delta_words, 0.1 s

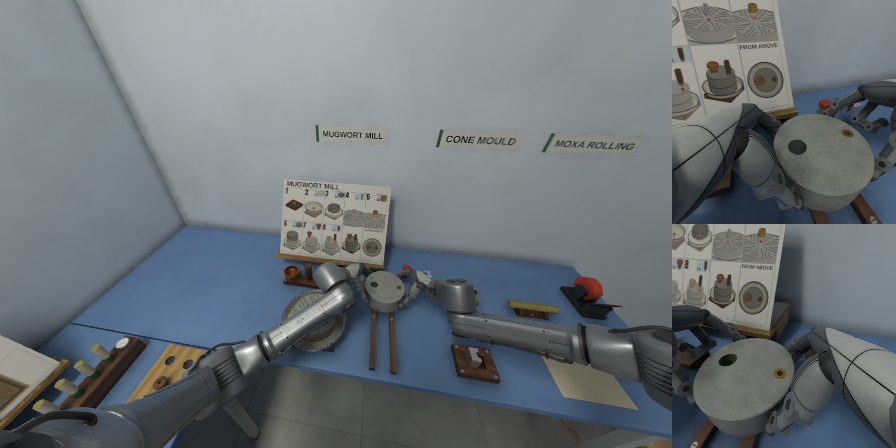R 225 666 507, -52 85 13, 18 -4 98, 96, tips 10 -4 133, 24 108 135, 7 108 135, -11 44 71. L 118 666 524, 53 85 -5, -16 4 -99, 96, tips 10 4 134, 25 -109 135, 7 -108 135, -11 -44 71. Base. Camera 717, 0 59 81, 100 0 0

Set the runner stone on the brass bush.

R left 16 away 1 tipaway 0 close 3t500500500i501500501m500495500r500500500 L right 14 up 1 near 3 tipaway 0 close 4t500500499i501500500m500505500r500500500 B500500500
